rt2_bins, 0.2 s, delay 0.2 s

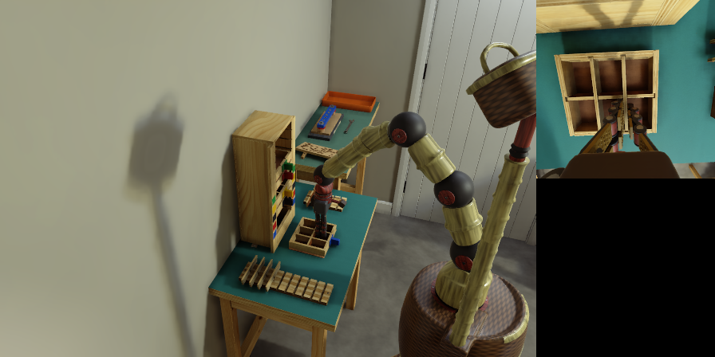R 601 -27 34, -1 0 -100, 27 -96 0, 5. Base. Camera -131 1192 1268, 53 -64 -56, -78 -62 -3

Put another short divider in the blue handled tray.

0 128 128 128 128 128 128 220 128 128 128
